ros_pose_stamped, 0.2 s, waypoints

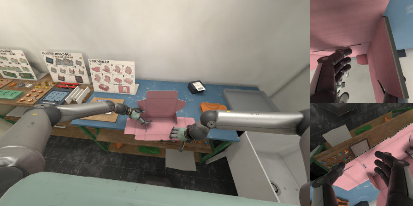R 420 -114 884, 27 21 -94, 27 92 28, 73, tips 0 -50 144, 23 41 147, 0 41 147, -23 41 147. L 564 97 862, 11 -85 -52, 98 0 21, 54, tips 0 37 145, 23 -31 147, 0 -34 146, -23 -34 147. Base. Head 6 49. Camera 130 9 1538, 65 7 -75, 10 -99 0
right_pose: {position: {x: 0.4199, y: -0.1136, z: 0.8841}, orientation: {x: 0.154, y: 0.973, z: 0.125, w: 0.118}}
right_gripper: {position: 0.0732}
right_thumb: {thumb_x: 0.0000, thumb_y: -0.0501, thumb_z: 0.1443}
right_index: {index_x: 0.0230, index_y: 0.0408, index_z: 0.1469}
right_middle: {middle_x: 0.0000, middle_y: 0.0408, middle_z: 0.1469}
right_ring: {ring_x: -0.0230, ring_y: 0.0409, ring_z: 0.1465}
left_pose: {position: {x: 0.5638, y: 0.0968, z: 0.8617}, orientation: {x: 0.651, y: 0.578, z: -0.275, w: 0.407}}
left_gripper: {position: 0.0535}
left_thumb: {thumb_x: 0.0000, thumb_y: 0.0372, thumb_z: 0.1451}
left_index: {index_x: 0.0230, index_y: -0.0312, index_z: 0.1467}
left_middle: {middle_x: 0.0000, middle_y: -0.0340, middle_z: 0.1465}
left_ring: {ring_x: -0.0230, ring_y: -0.0342, ring_z: 0.1467}
base: {forward: 0.0000, left: 0.0000, turn_left: 0.000}
head: {pan: 0.104, tilt: 0.854}

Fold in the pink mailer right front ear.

right_pose: {position: {x: 0.4354, y: -0.0991, z: 0.8889}, orientation: {x: 0.024, y: 0.985, z: 0.133, w: 0.111}}
right_gripper: {position: 0.0583}
right_thumb: {thumb_x: 0.0000, thumb_y: -0.0371, thumb_z: 0.1453}
right_index: {index_x: 0.0230, index_y: 0.0411, index_z: 0.1469}
right_middle: {middle_x: 0.0000, middle_y: 0.0412, middle_z: 0.1470}
right_ring: {ring_x: -0.0230, ring_y: 0.0412, ring_z: 0.1465}
left_pose: {position: {x: 0.5595, y: 0.0933, z: 0.8553}, orientation: {x: 0.655, y: 0.576, z: -0.278, w: 0.403}}
left_gripper: {position: 0.0382}
left_thumb: {thumb_x: 0.0000, thumb_y: 0.0326, thumb_z: 0.1441}
left_index: {index_x: 0.0230, index_y: -0.0382, index_z: 0.1467}
left_middle: {middle_x: 0.0000, middle_y: -0.0345, middle_z: 0.1470}
left_ring: {ring_x: -0.0230, ring_y: -0.0346, ring_z: 0.1468}
base: {forward: -0.0001, left: 0.0000, turn_left: 0.000}
head: {pan: 0.107, tilt: 0.854}
